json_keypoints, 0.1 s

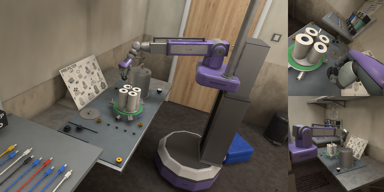R 650 195 923, 0 0 -100, 43 90 0, 18, tips 15 31 122, 24 64 123, 6 66 122, -8 28 64, -17 31 57. Base. Camera 291 1534 1555, 13 -86 -49, -97 -22 14
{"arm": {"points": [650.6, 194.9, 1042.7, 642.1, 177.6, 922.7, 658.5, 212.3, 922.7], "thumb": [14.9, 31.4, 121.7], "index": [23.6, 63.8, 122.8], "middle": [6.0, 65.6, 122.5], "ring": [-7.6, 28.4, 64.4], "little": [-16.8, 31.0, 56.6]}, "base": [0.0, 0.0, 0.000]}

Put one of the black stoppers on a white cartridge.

{"arm": {"points": [618.9, 251.7, 1061.7, 613.2, 242.5, 941.6, 624.2, 262.8, 941.7], "thumb": [16.8, 46.0, 116.0], "index": [22.3, 56.3, 121.0], "middle": [5.6, 58.8, 120.7], "ring": [-7.8, 28.4, 62.8], "little": [-16.2, 31.0, 57.3]}, "base": [0.1, -0.1, 0.000]}
